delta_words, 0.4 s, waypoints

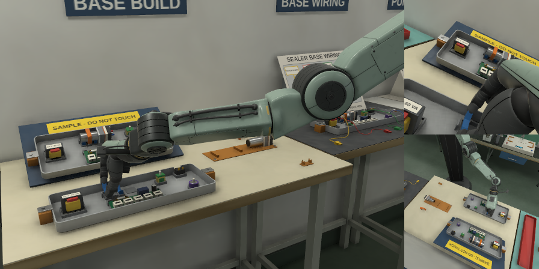R -246 402 831, -34 93 13, -43 -28 86, 16, tips 20 31 149, 21 79 150, 8 54 77, -13 51 68. Base. Camera 439, -1 31 95, 100 2 0

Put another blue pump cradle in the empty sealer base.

R left 1 down 9 away 1 tipaway 0 close 15t501507499i501494499m500500499r500500500 B500500500
